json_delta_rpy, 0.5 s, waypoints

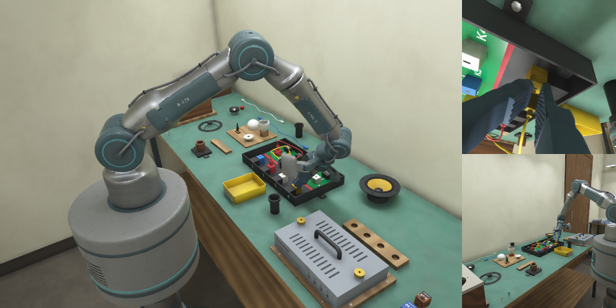R 487 -272 54, 3 56 -83, -99 12 5, 10. Base. Camera -368 -791 784, 62 60 -51, 65 -75 -10

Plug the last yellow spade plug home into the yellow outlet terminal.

{"arm": {"position": {"x": -0.5, "y": 1.0, "z": -10.4}, "rotation": {"roll": 0.2, "pitch": -0.2, "yaw": 0.0}, "grip": 0.00}, "base": {"forward": 0.1, "left": 0.0, "turn_left": 0.0}}
